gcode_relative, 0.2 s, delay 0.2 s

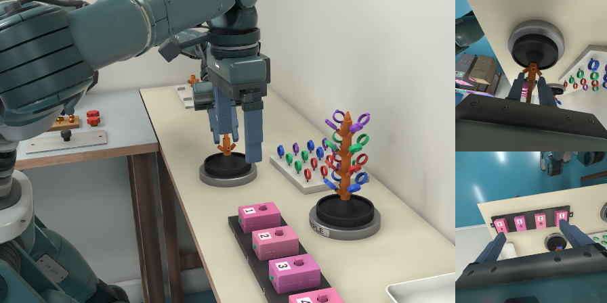R 315 -362 226, 0 0 -100, 0 100 0, 110. L 413 13 87, -9 -63 -77, 99 -16 1, 28. Base. Camera 73 -1092 515, 27 89 -37, 95 -31 -5

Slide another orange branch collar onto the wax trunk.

T2 G91 G1 X0.8 Y6.9 Z7.7 A0.0 B0.0 C0.0 S30.2
